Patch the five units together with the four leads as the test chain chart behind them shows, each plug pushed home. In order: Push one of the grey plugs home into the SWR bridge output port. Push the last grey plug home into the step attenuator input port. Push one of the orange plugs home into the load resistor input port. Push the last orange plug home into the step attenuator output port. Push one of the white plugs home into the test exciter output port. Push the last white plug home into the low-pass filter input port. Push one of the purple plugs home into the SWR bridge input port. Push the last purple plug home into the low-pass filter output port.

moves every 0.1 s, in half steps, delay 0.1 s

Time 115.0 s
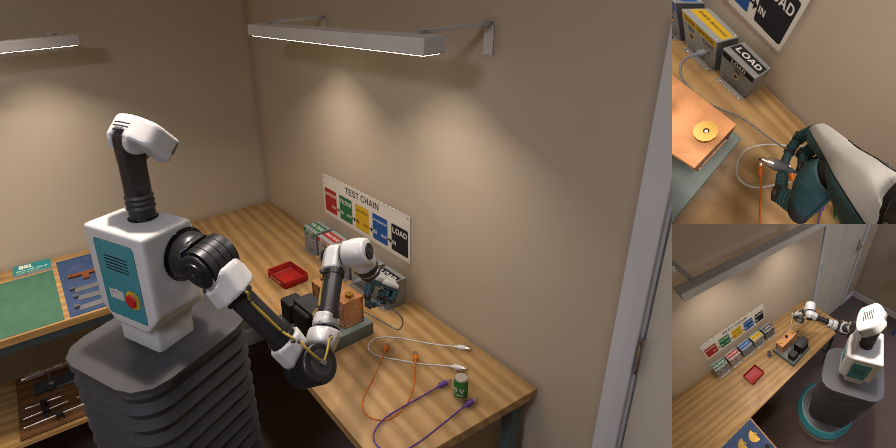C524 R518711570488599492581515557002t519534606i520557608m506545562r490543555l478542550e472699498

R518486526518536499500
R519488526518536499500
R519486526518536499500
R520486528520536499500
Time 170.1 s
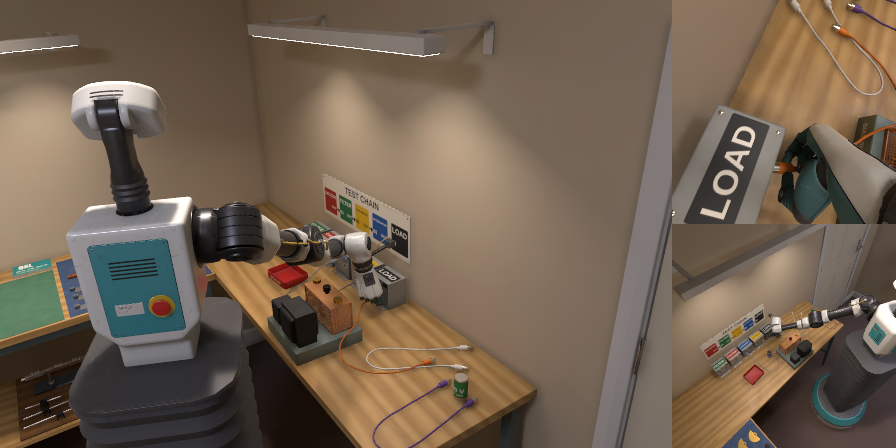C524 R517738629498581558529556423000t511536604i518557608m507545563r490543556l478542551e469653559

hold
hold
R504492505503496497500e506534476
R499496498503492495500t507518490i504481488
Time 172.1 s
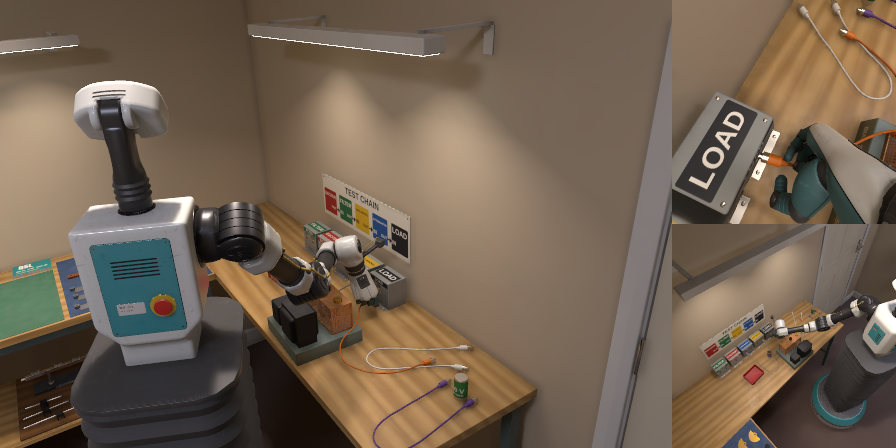C524 R513737627499578562542557429011t517529607i517565608m506544574r490541565l479538559e470671543

Rr500499501
R501498496
R504500491
R506502490t500505500i500495500
R502500493
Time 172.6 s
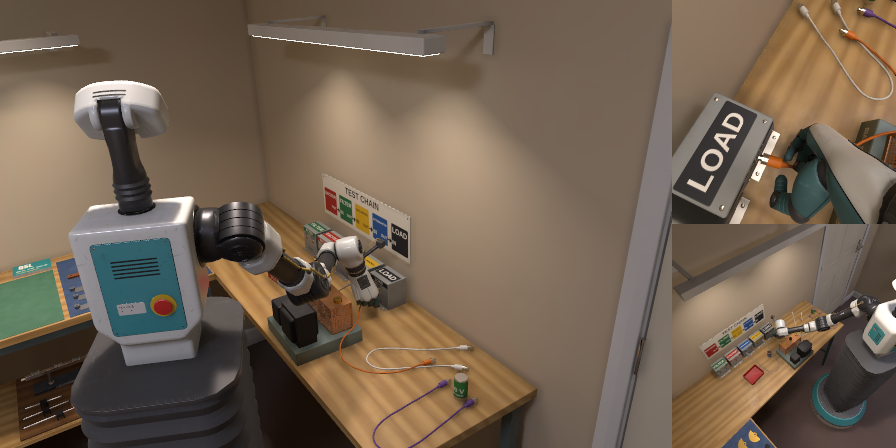C524 R514737627499578562542557429011t517529607i517565608m507544574r490540566l479538559e470671542

Ri501495500
Ri501495500
Rt500501500i501495500
Rt500497500i500495500
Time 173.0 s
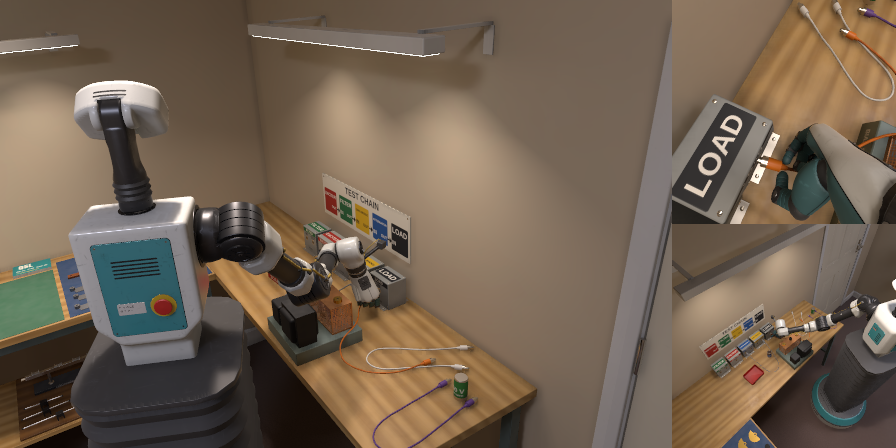C524 R514738626499578562542557429003t517534607i518560608m507544574r490540566l479538559e471671542

Ri500495500
Rt500499499i500499499
Rt501507497i501495497m500500499r500500499l500501499
Rt501512495i502491494m500500497r500500497l501501498
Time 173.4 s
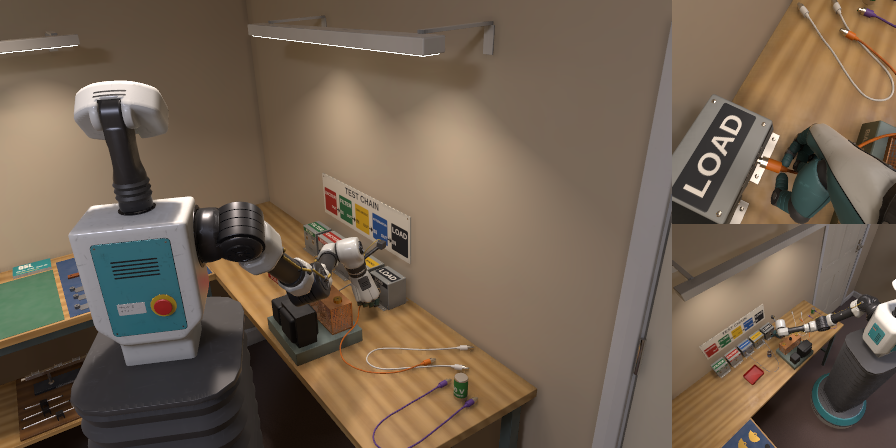C524 R514738626499578562542557429002t517532606i519555608m507544574r490540566l479539559e471671542

Rt502515493i503488492l501501497
Rm500500497r500500497
Rt502514492i502490494m500500497r500500497l501500498
Rm500500497r500500497l500500498
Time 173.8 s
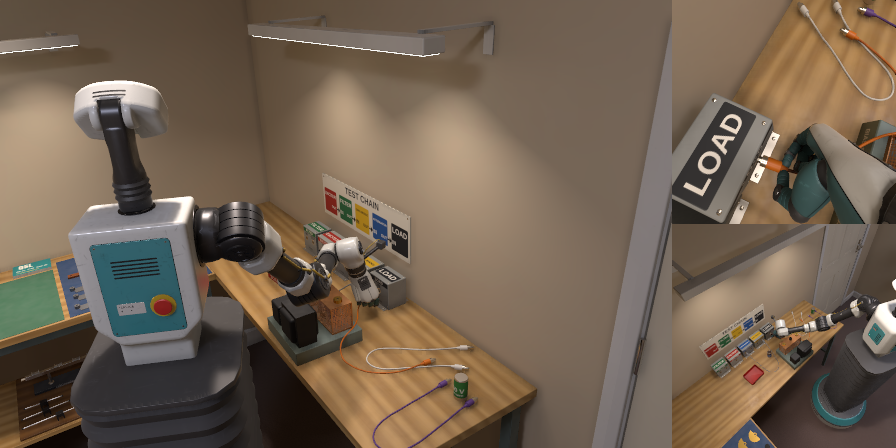C524 R514738626499578562542557429000t517536606i519552605m507544570r490540563l479540556e471671542

Ri502489495m500500497r500500497l500500498
Rm500500497r500501497l500500498
hold
Rt502515492i502488494m500500497r500501498l500501498
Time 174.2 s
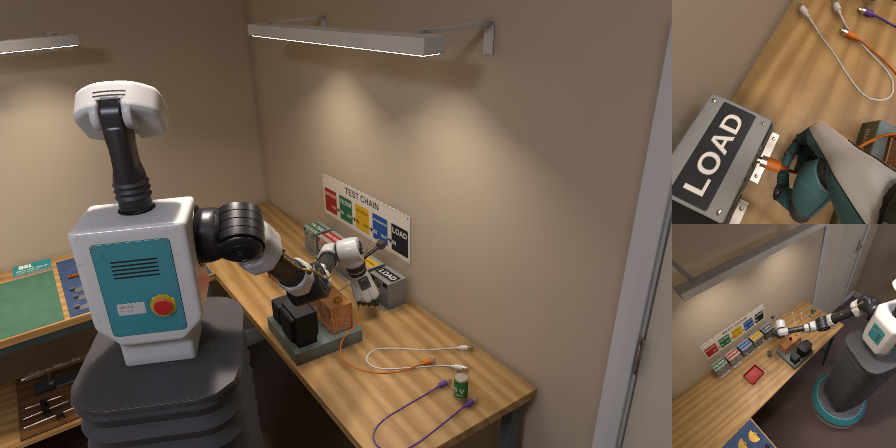C524 R514738626499578562542557429000t517536606i520552606m507544567r490540559l479540554e471671542

R498490501500502500500
R497484505
R500482508499504502500i502488493m500501498r500501498l500501499
R506484509499506502500
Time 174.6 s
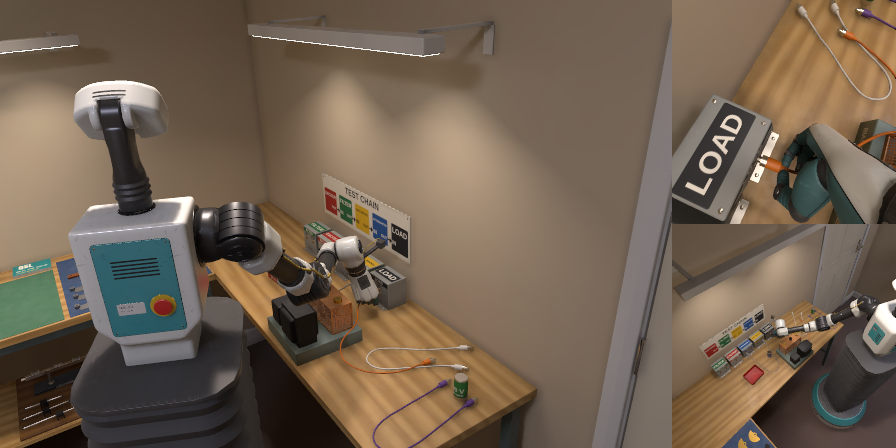C524 R514737627499579562541557429000t517536607i519552607m507544564r490541558l478541552e471671542

R515484510499508504500
R520484513499508504500t502515491r499502499
R525482514
R527482515
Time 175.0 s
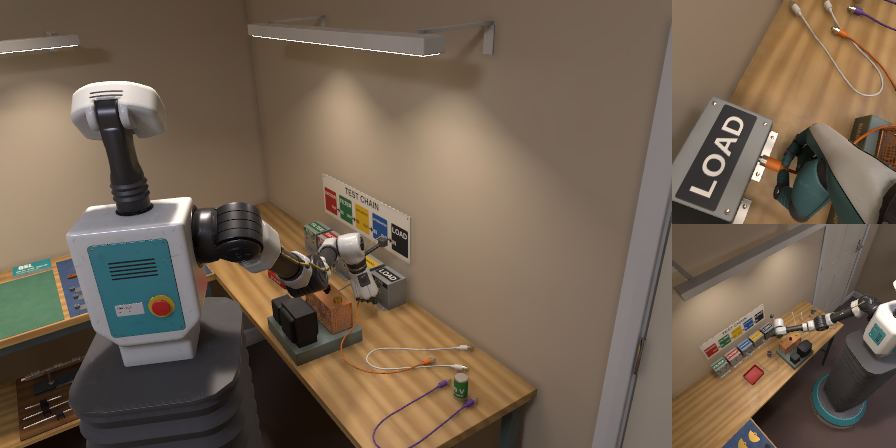C524 R514736627499580560536557426000t517537607i519553607m507545563r490542556l478541551e470668546

R529482515
R526482514
hold
hold
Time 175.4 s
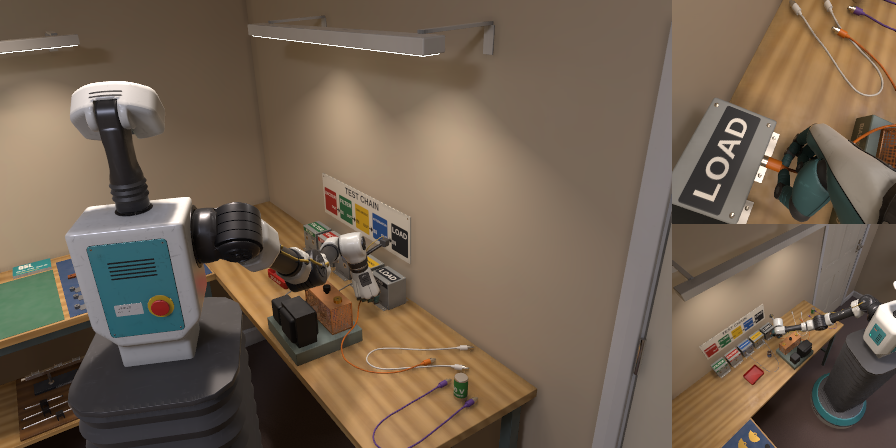C524 R515737628499580560534557425000t517538607i519553607m507545563r490543556l478542551e470665549

R519484509503498495500
R511490503504494493500
R506494498506490492500
R498498494504490493500
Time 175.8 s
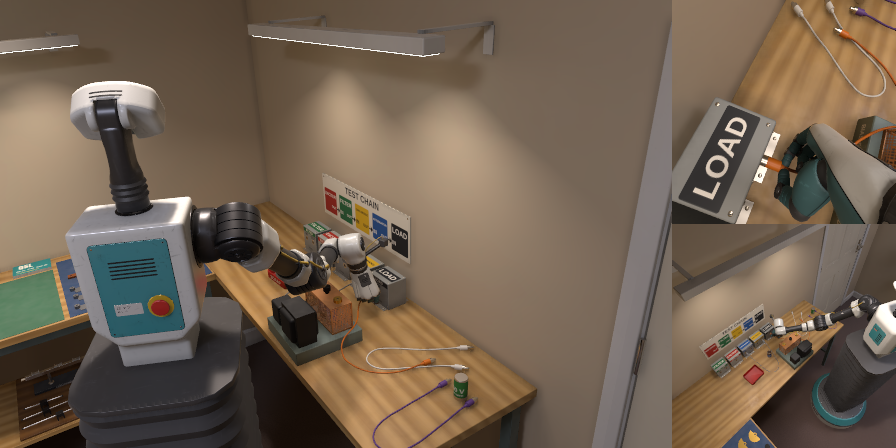C524 R515737628499580560536557426000t517538607i519553607m507545563r490543556l478541551e470667547

R496498493503492495500
hold
Rt502509495i501493495m500500503r500499502l500500501
R495494495t501500499i499504499m500499506r501497506l501498505
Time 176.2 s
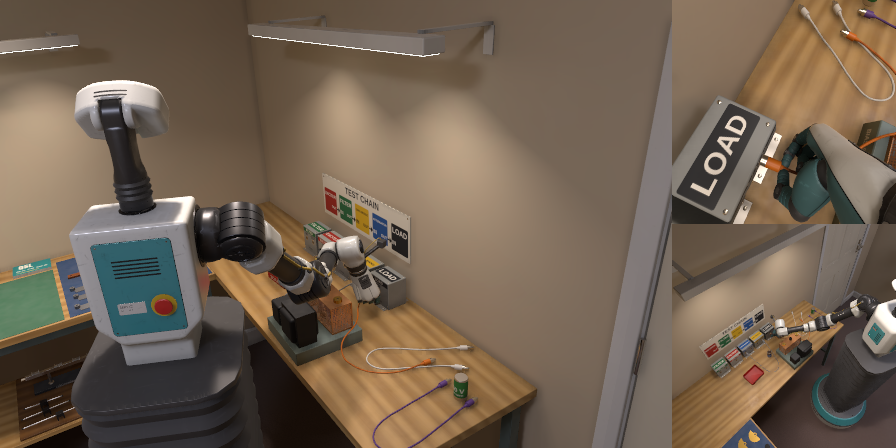C524 R515737627499578562542557429000t517537607i520553607m507545563r490543556l478542551e471671543

Rt500492500i498512500m499499510r500498509
Rt500490501i498513501r500499507l501498506
Ri499510501m500500505r500500504
Rt500497499m500500502r500500502
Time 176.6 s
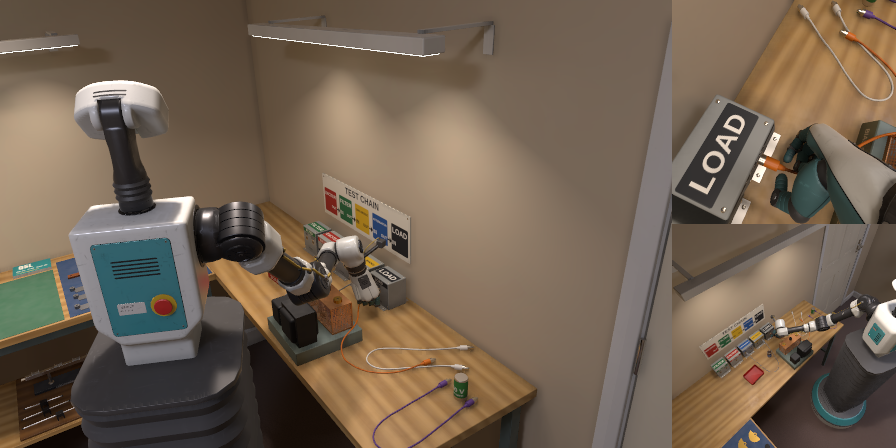C524 R514737627499578562542557429010t517529607i518565608m506544573r490541564l479539557e471671542

Rt500500499i500501500l500500502
Ri500499500m500500501l500500501
Ri500499500
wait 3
R498468486t500499500i500501500
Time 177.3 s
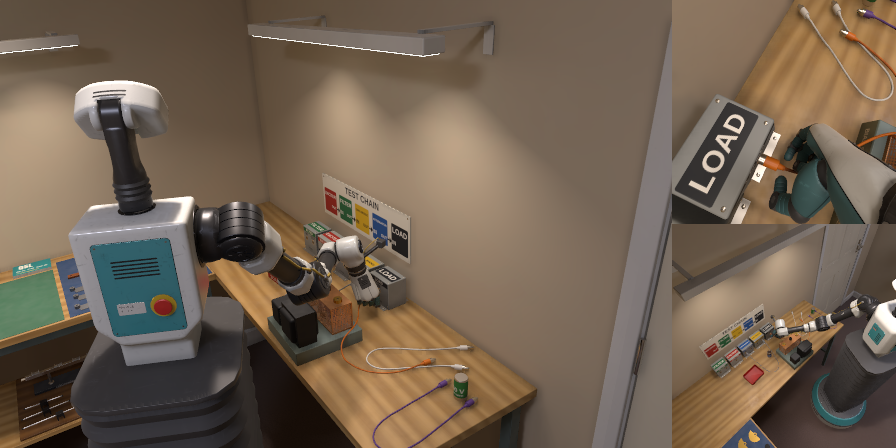C524 R514737627499578562542557429012t517528607i518566608m506543574r490541566l478539559e471671542

R500446469
R516452438
R532480412498500499500
R543502399493500496500
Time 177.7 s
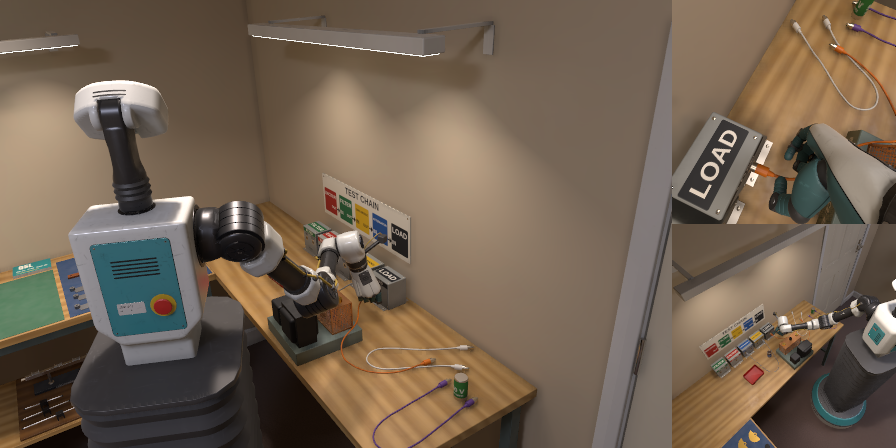C524 R516730619499578562542557429013t517527607i518567608m506543574r490541566l478539559e476675534

R543508399488500493500
R542510402483500490500
R540508404478500487500
R541510406475504486500
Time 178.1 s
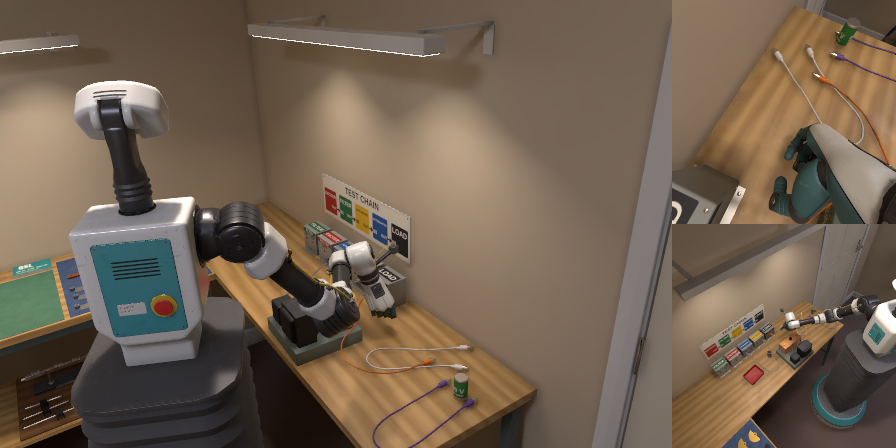C524 R524732602503583556544549425013t517527607i518567608m506543574r490541566l478539559e487676517

R543510405473506485500
R542510404471508485500
R542510404472508487500
R541512406474510486500
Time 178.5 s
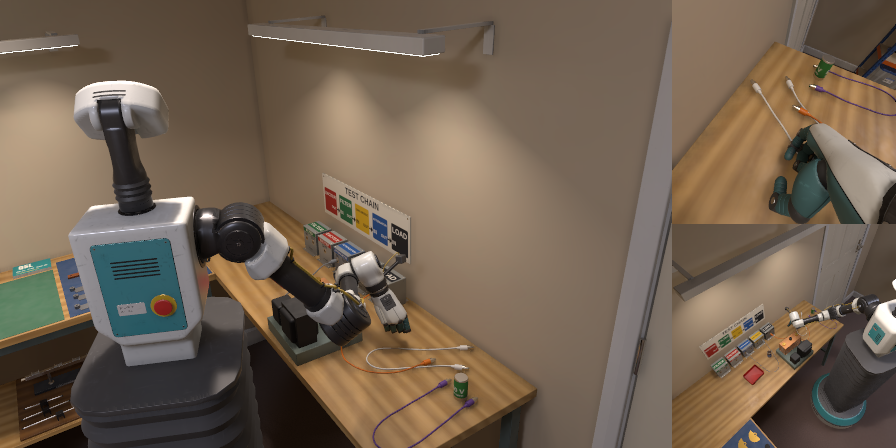C524 R534735580514591538546528416013t517527607i518567608m506543574r490541566l478539559e493675507

R543512405474510486500
R541510406474510486500
R538510413476510488500
R533508425481508491500
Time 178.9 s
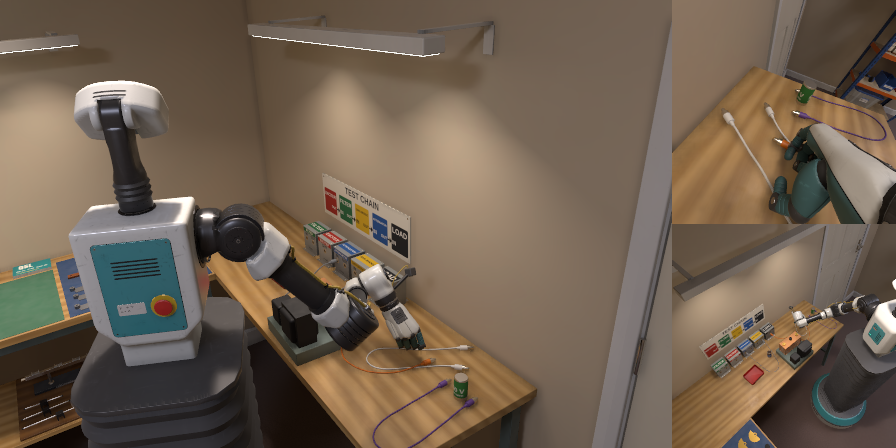C524 R543738561525595521542509409013t517527607i518567608m506543574r490541566l478539559e497673500

R527506439486506493500
R515502463491502496500
hold
hold
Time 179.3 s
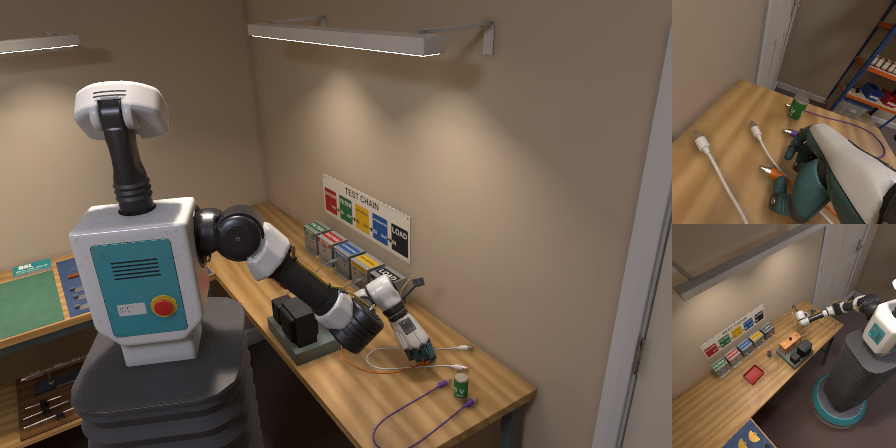C524 R549740550529595512539500408013t517527607i518567608m506543574r490541566l478539559e499671495

hold
hold
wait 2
R497498503
hold
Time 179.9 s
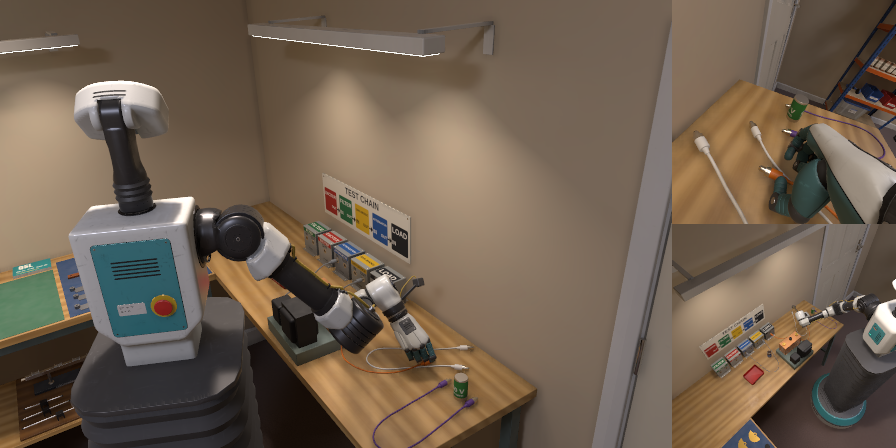C524 R548740550529595512539499408013t517527607i518567608m506543574r490541566l478539559e499671495

hold
hold
R513510509493502514500
R527524515489502528500
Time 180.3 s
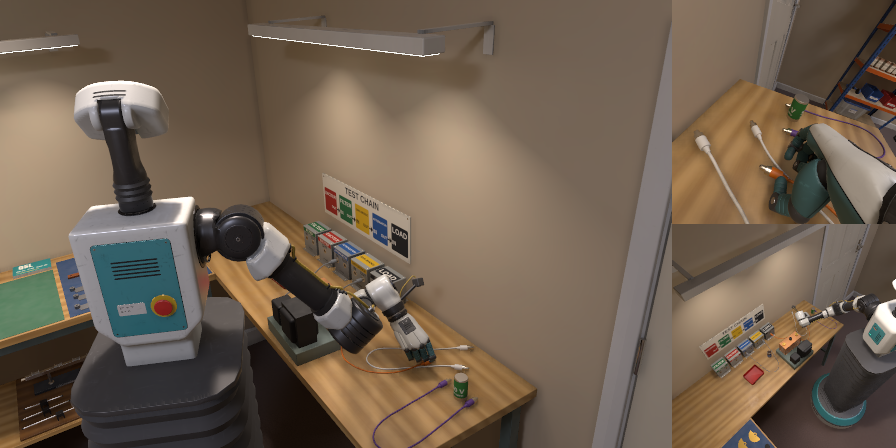C524 R548740550529595512539499408013t517527607i518567608m506543574r490541566l478539559e499672496

R532530520487500535500
R525528516487500535500
R515522510489500528500
R505516503491500519500
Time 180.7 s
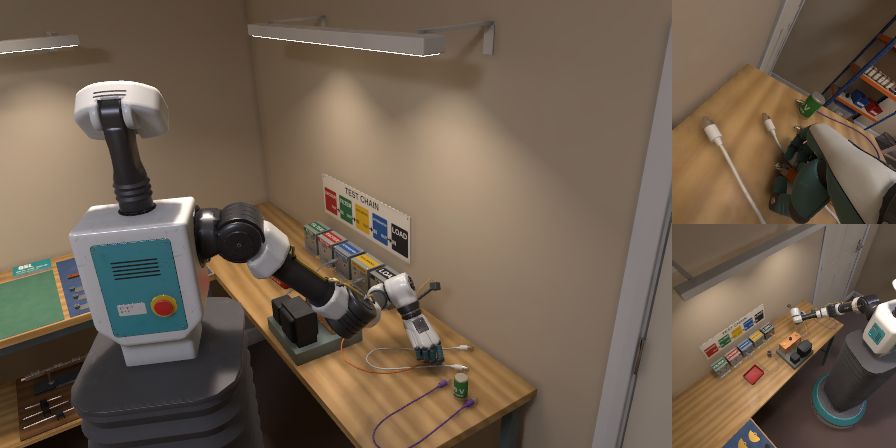C524 R553746553508600503538500408013t517527607i518567608m506543574r490541566l478539559e496672512

R495508497
R490502494
R483502492504500493500
R476502488507500486500i499500500
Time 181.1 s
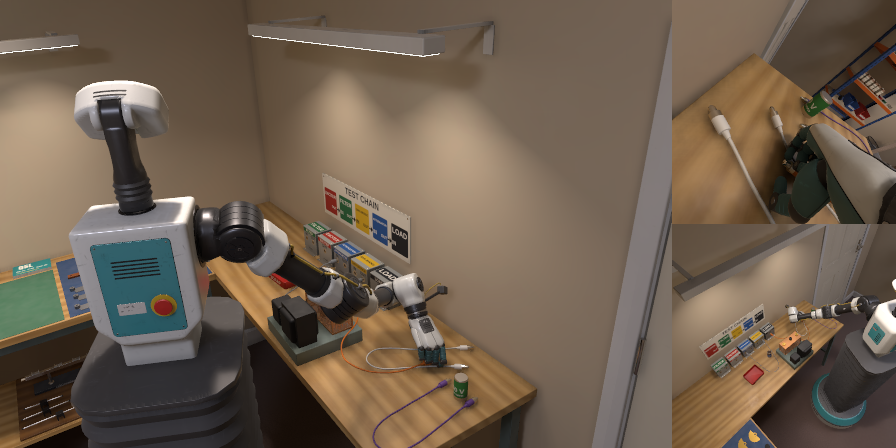C524 R554749554500600499538499408013t518527606i518567607m506543574r490541566l478539559e493670521

R469502486510500477500
R469502484513500472500
R471504485514500469500t499500500
R476504488514500469500i499501501
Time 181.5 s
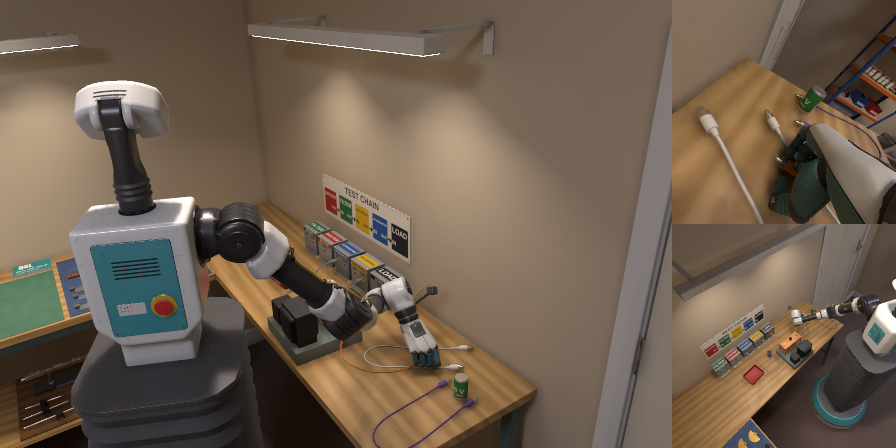C524 R550749552513599505539499408013t518527606i517567607m506543574r490541566l478539559e494674508

R483504492510502477500
R490504494t499504501i500496501
Rt500504501
R495504497500500500500i501495500
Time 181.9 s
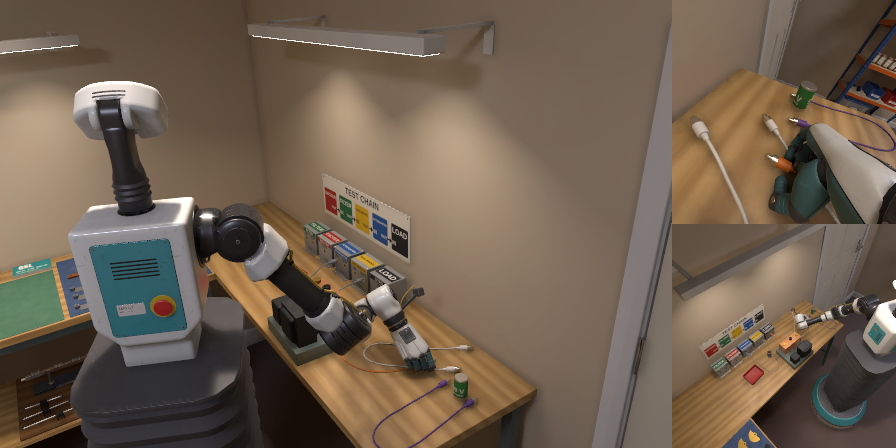C524 R548749551528595511539500408013t518527606i517567607m506543574r490541566l478539559e493676500

Rt500503500i501495500
Ri501495500
Rt499502500i500495500
Rt499497500i500495500
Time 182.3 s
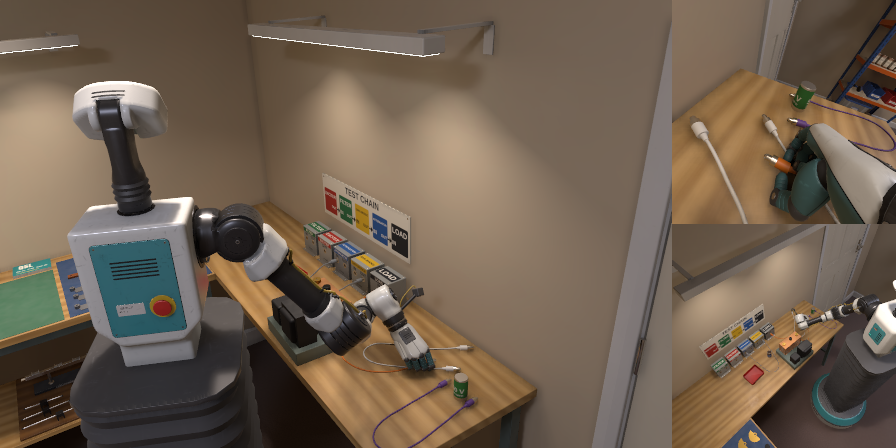C524 R548749551529595511539499408007t518531606i518563608m506543574r490541566l478539559e493676500

Ri500497500
Rt500506498i501493497m500500499r500500499l501500499
Rt501517493i503485491m500500497r500500497l501501498
Rt503525486i505479484l501500497
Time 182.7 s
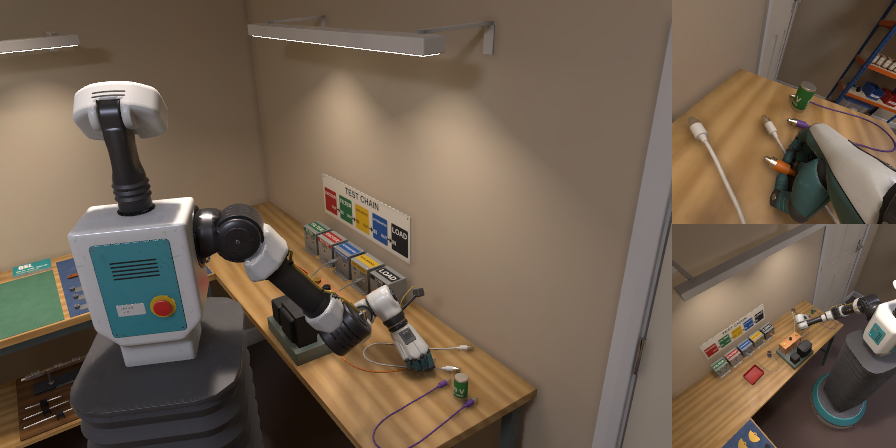C524 R548749550529595511539499408005t518531606i518559607m506543574r490541566l479539559e493676500

Rt503524486i505478485m500500497r500500497l501500497
Rm500500497r500500497l501500498
Rm500500497l501500498
R496500499m500500497r500500497l500500498
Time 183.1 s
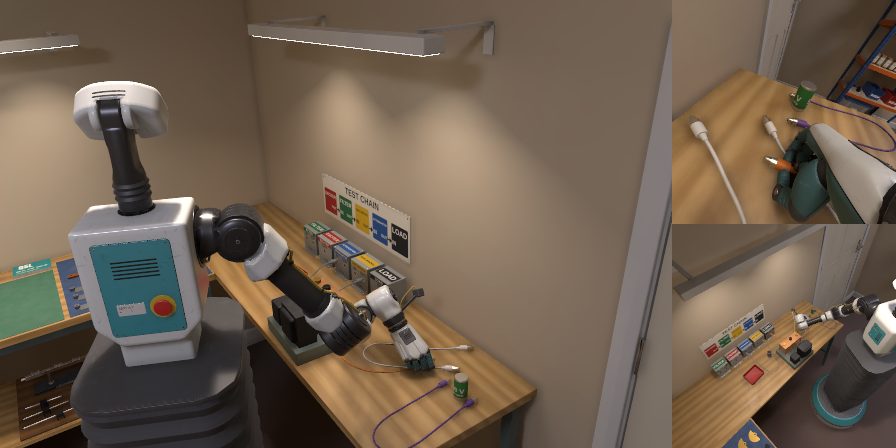C524 R548749551529595511539499408000t518536604i519558606m506544570r490541562l479539556e493676500

R496492499t503522486i505477485m500500497l500500498
R496482499
R496468499t503523485i505476484m500500497r500501497l500501498
R496462499t503521487i505478485m500500497
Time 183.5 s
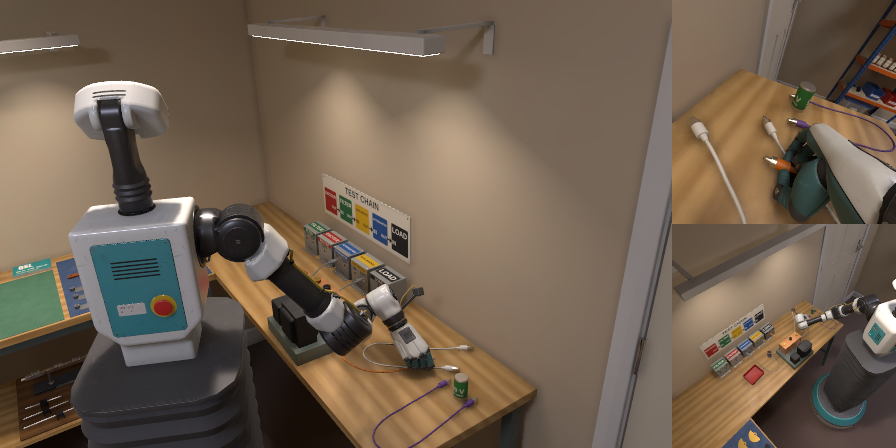C524 R548748551528595511539499408000t517536605i518559607m506544567r490540559l479539554e494676499

R498472499t503517490i504481488r500501497l500501498
Rt502513493i503485491m500500497r500501497l500501498
Rt502510495i503487493m500501498
R498496501r499501499l500501499
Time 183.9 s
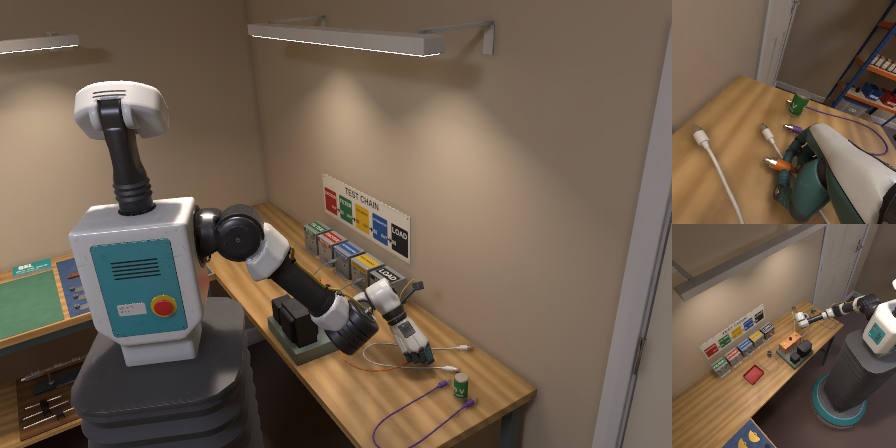C524 R548743551528595512539500408000t517536605i518559608m506544564r490541556l479540551e497674497

Rm500501500r499502500l500501500
hold
hold
R491506511t504511494
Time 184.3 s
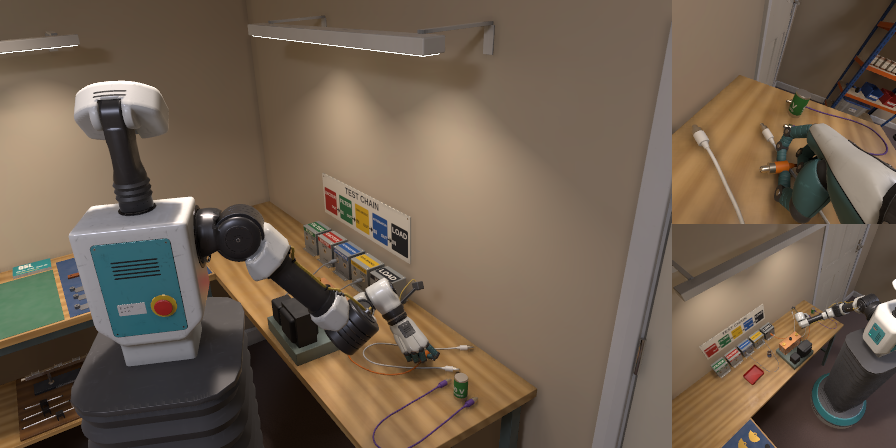C524 R548743551528595511538500408000t515536606i528556608m506545562r490543555l478542550e497674497

R485516523
R483524528t505512494i493489493
R485524523
R491518511t506512493i493488492
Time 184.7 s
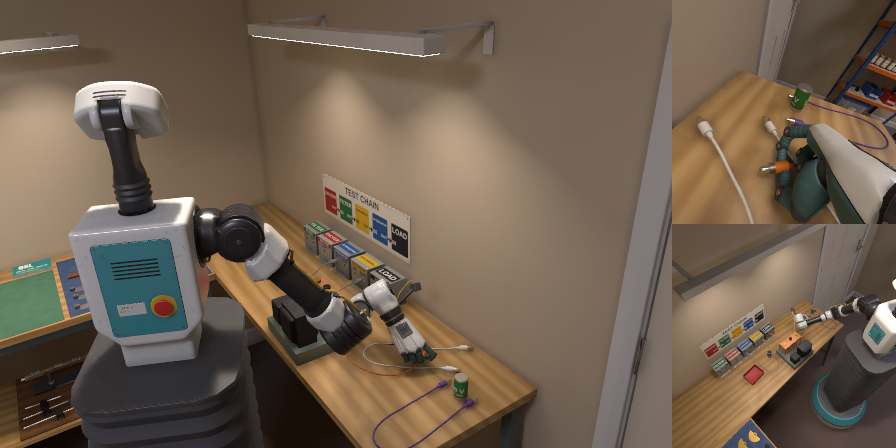C524 R546746554528595511538500408000t515536606i528556608m506545562r490544555l478542550e492677502

R495510504t505509495i493490494
Rt502503499i496495498
Rt499499500i504499499
Rt498497501i507501500
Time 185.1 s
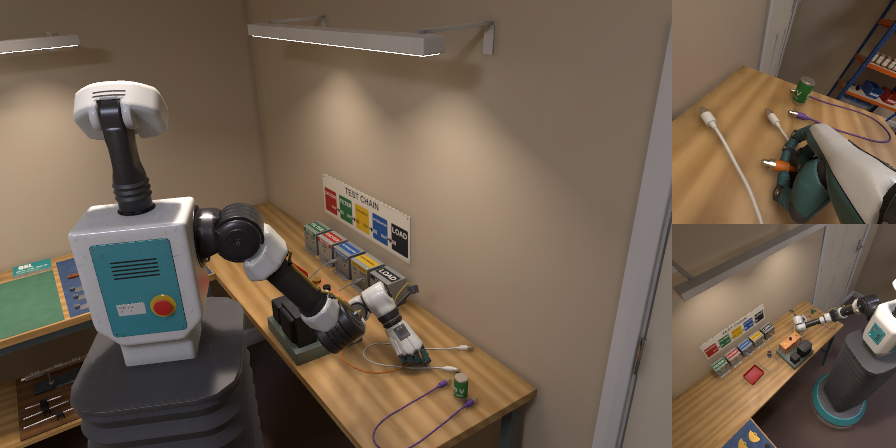C524 R545749555529595511538499408001t517535606i521558608m506545562r490544555l478542550e490678504

Rt498495501i505503499
Rt499490502i499509500m500499505r500498504l500498504
Rt500489502i494510499m500499506r500499503l500499503
Rt500489503i491506500m500500506r500498506l501498506
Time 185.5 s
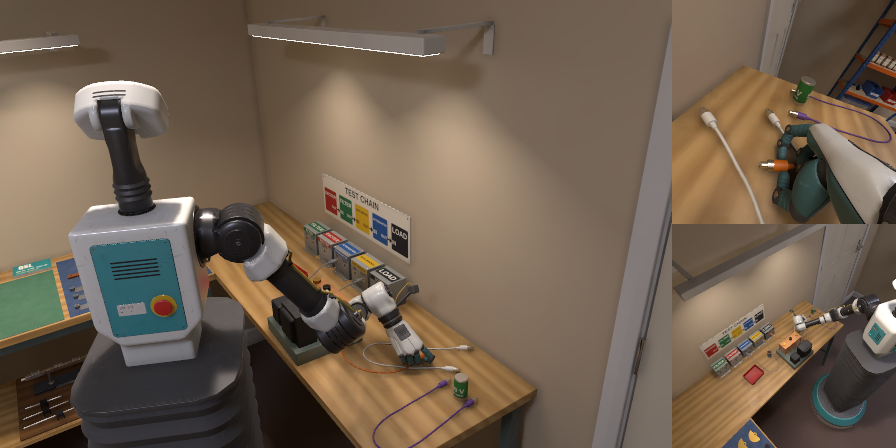C524 R545749555529595511538500408004t517533605i529560608m506545562r490543555l478542550e490678504

Rt500492502i492501500m500500506r500499503l501499502
R498496501i496499500m500500506r501497504l501498503
R498494501r500498503l501499503
Rt499500500i499497499r500500504l501500504
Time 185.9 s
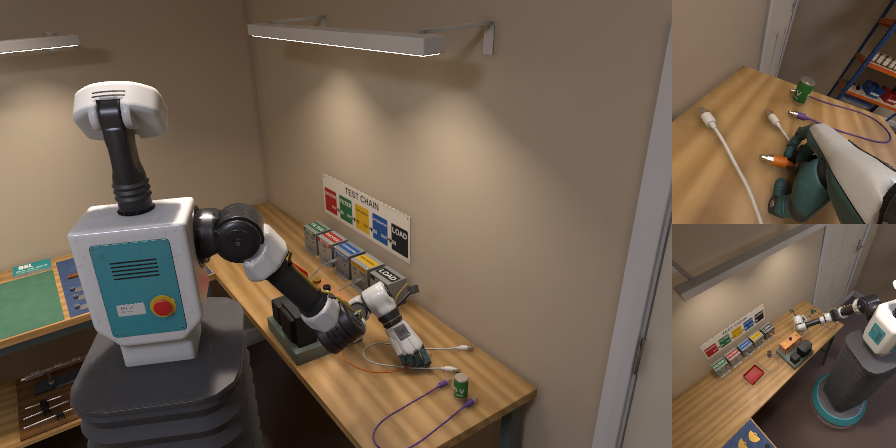C524 R545749555528595512538500408017t517524606i519568608m506544572r490541562l478539556e490678504

Rt500509497i500491496m500500499r500501501l500501501
Rt501517495i501485493m500500497r500501498l500501498
Rt502517494i502486493l501500497
Rt500496502i498508503m500500502r500500502l500500502
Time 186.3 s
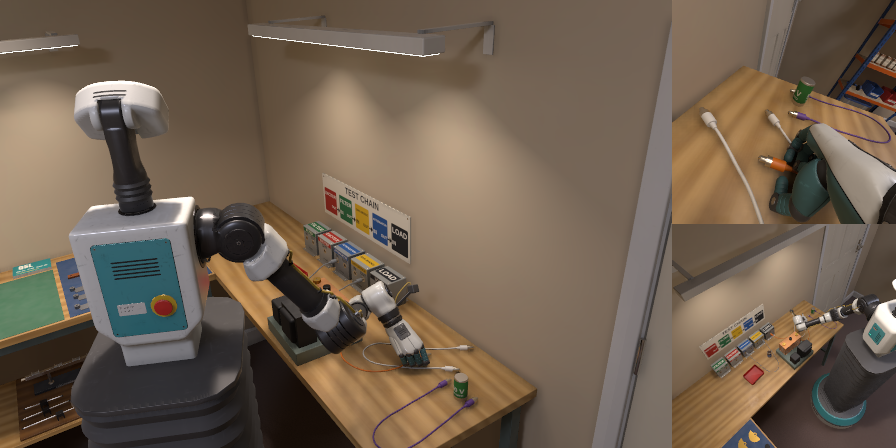C524 R545748555528595511538500408006t517530604i519559604m507544572r490540564l479539558e490678504

Rt500494503i498511505m500500502r500500502l500500502
Rt500492503i498512505m500500502r500500502l500500502
Rt500497501i499504501m500500501r500500501l500500501
Ri500499500
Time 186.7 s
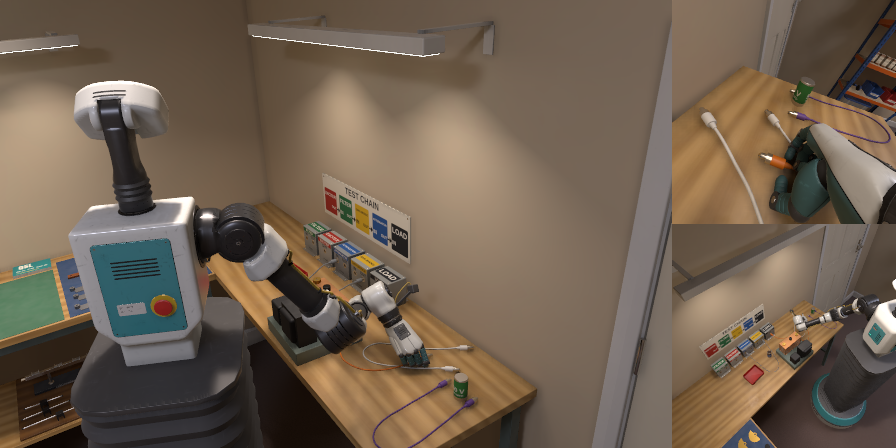C524 R545748555528595511538500408014t517527607i517568608m507544573r490540565l479539559e490678504

Ri500498499
R504496499500494500500
R508498500500488500500
R510500499500488500500
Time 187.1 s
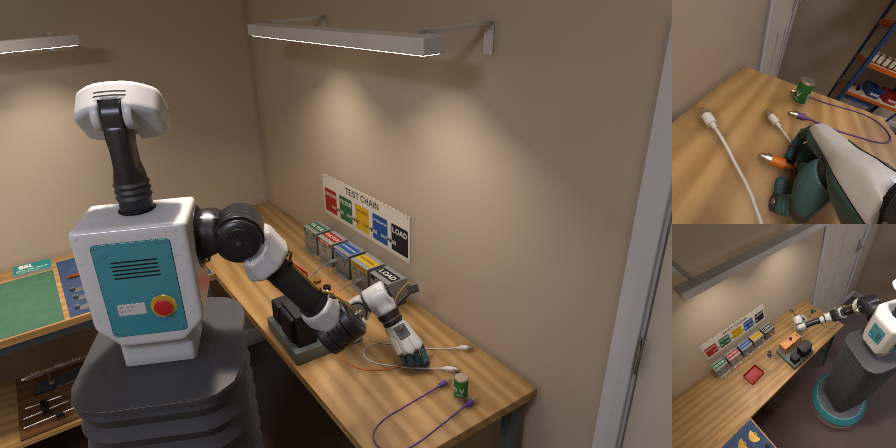C524 R545748555528595512539500408014t517526606i517567608m507544574r490540566l478539560e490678503

R504504501
hold
Rt500501500
hold
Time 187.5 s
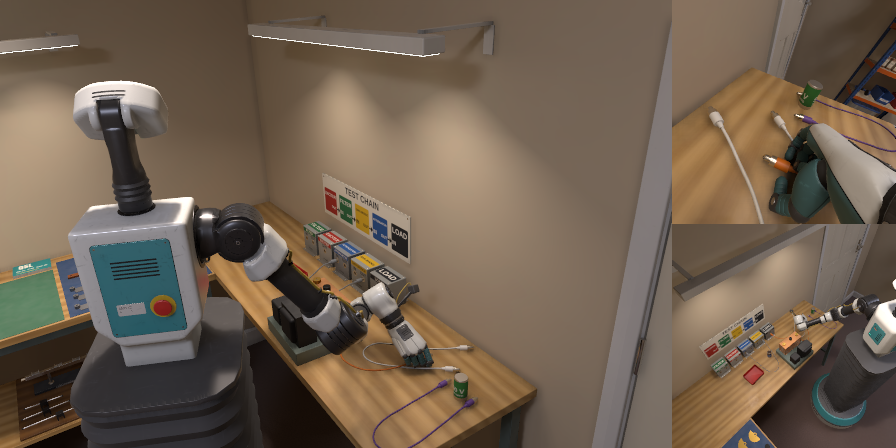C524 R547749556528595513544500410014t517527606i517567607m507544574r490540566l478539560e491677503

Rt500504501i500495501
hold
Rt500504501
Ri501495500
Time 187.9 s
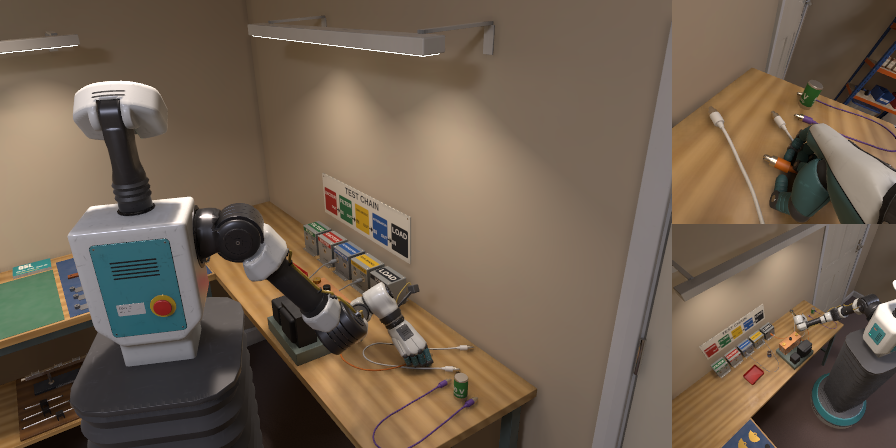C524 R547749556528595513544500410009t517529606i518563608m507544574r490540566l478539560e491677503

Rt500502500i501495500
Rt500498500i501495500
Rt500497500i500495500
R498502499t500504499i500496498
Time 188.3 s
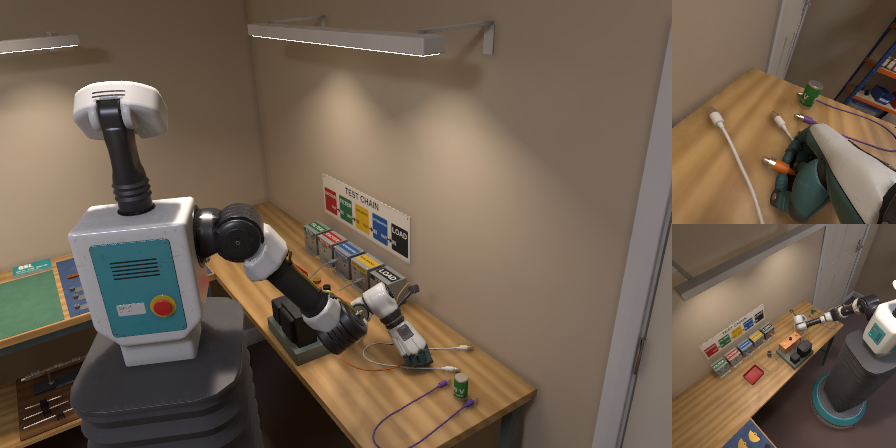C524 R547749555528595513544500410006t518530606i519558608m507544574r490540566l478539560e491677503

Rt501515494i502488492m500500497r500500498l501500498
Rt503524488i505482486r500500497
Rt503524486i505480484m500500497l501500497
Rt503524486i505478484m500500497r500500497
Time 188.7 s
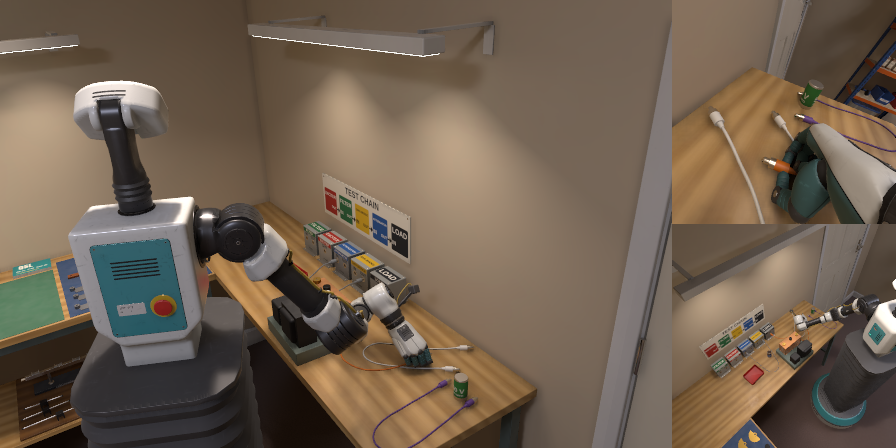C524 R547749556528595513544500410001t518534605i519557606m507544571r490540564l479539558e491677503

R496496499t503523487i505478485m500500497r500500497l501500497
R496488499m500500497r500500497
R498476499t503521487i505478485m500500497r500500497l500500498
R498462501t502517490i504481487m500500497r500500497l500500498
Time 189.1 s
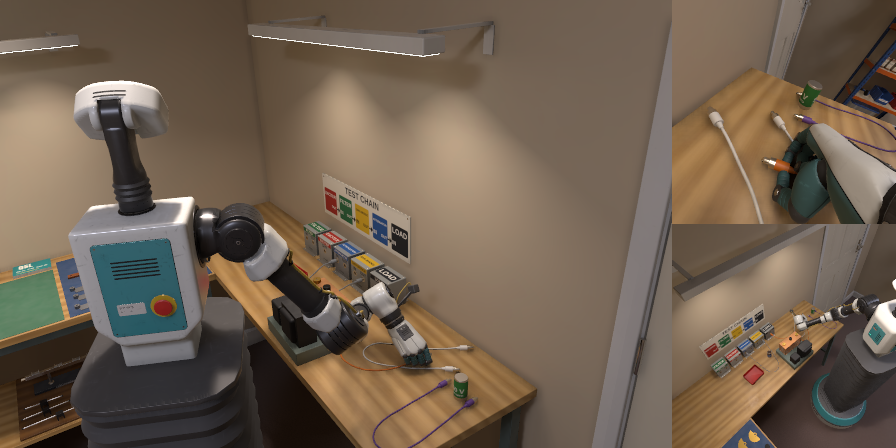C524 R547748555527595513544500410001t517535605i519557608m507544568r490540560l479539555e491677502

R498464501t502512494i503485491m500500497l500500498
R498476501t501509495i502488493m500500497r500501497l500501498
Rt501509495m500500497l500501498
Rm500501498
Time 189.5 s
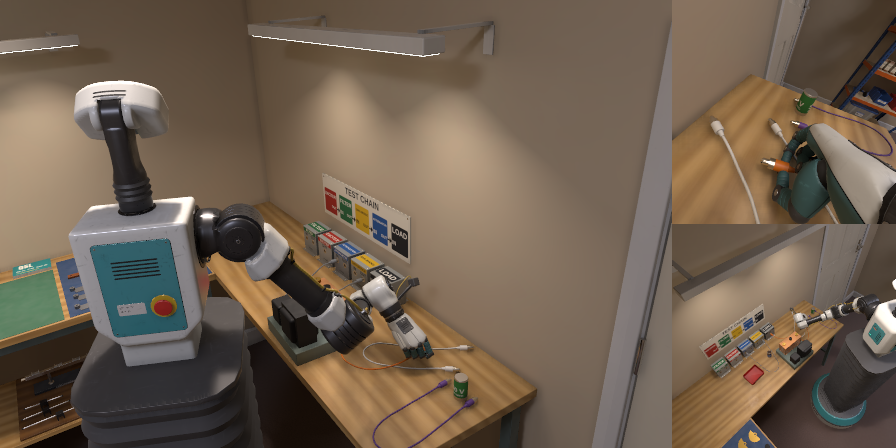C524 R547743555528595513544500410001t517535605i522557608m507544564r491541557l479540552e494675500

Rt502509495r499502499l500501499
hold
R498494501
R497478505499492498500t504507497i496490494r500501500l500501500
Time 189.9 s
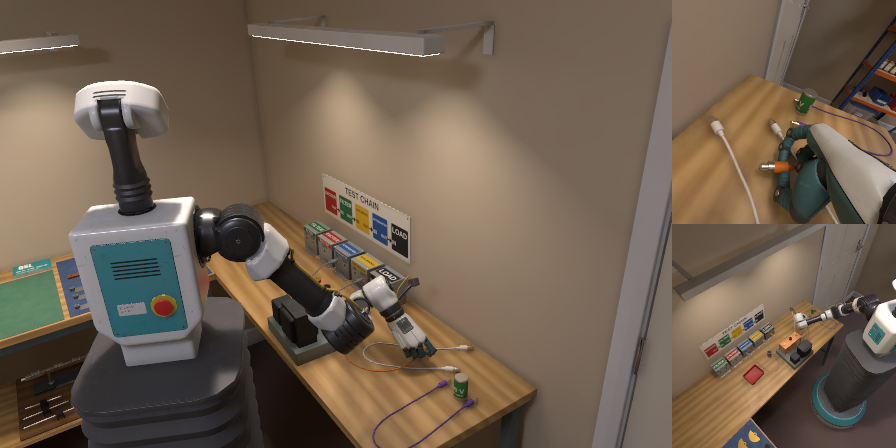C524 R547743555527595513544500410001t516535605i525557608m507545562r490542556l478541551e494675500

R496462509499482498500t504506497i496491494
R497456513502472499500t504505498i496491495
R497462513502466501500t502505498i497492495
R496468518502464501500t502504497
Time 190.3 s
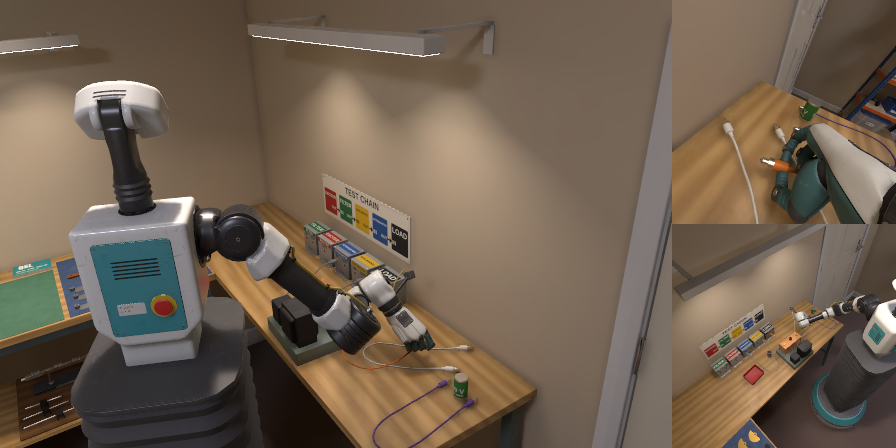C524 R547737558526595517556500417002t519534606i520558608m507545562r490543556l478542551e498673496

R497470519502464501500t501505497i501493496
R495472520502464499500i501494496
R496472522500464500500t499504498
R496472522498464501500
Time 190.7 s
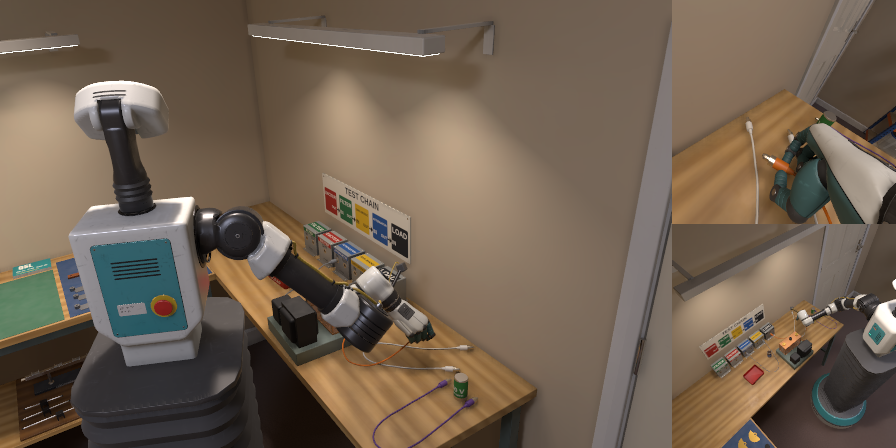C524 R546732561520595524575501433003t520534606i518558608m507545562r490543556l478542551e504667490

R497468526498464501500
R493464529499464498500
R492462533499468498500
R494472524499480498500i501494497
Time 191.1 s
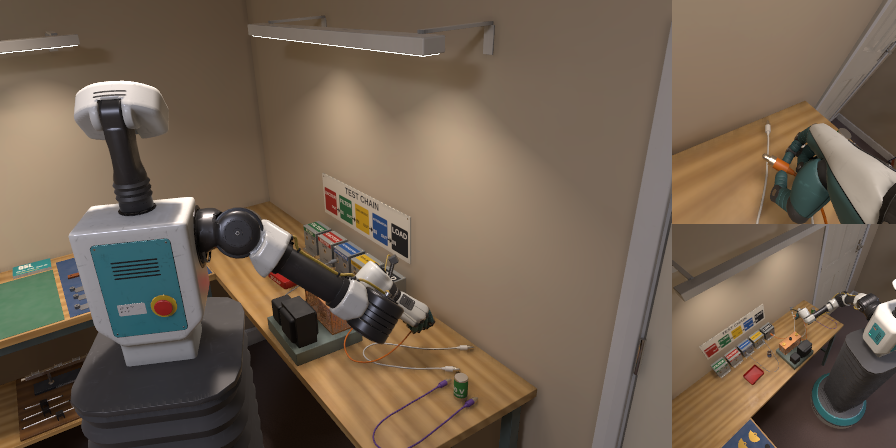C524 R545727566515595527587500451003t520533606i518558608m507545562r490543556l478542551e509660487

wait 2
R498496501
hold
B502501500
B506503500
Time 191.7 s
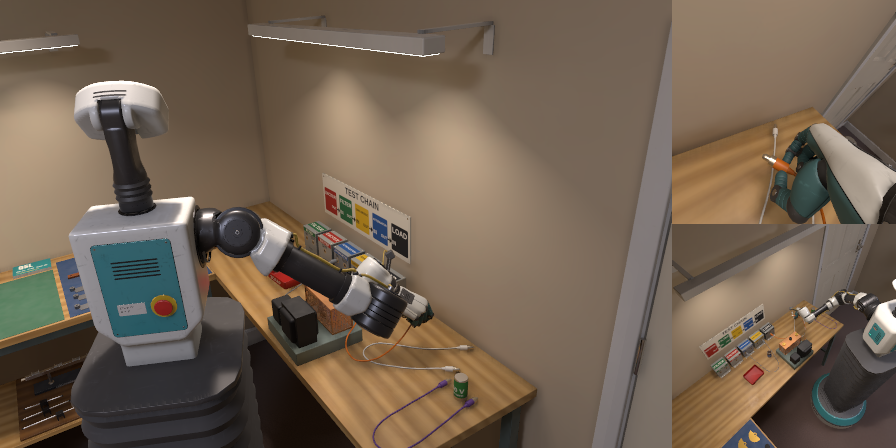C524 R545723569513595528591500459003t519533606i518558608m507545562r490543556l478542551e512657488

B513506501
B521510502
B528513502
B534516502
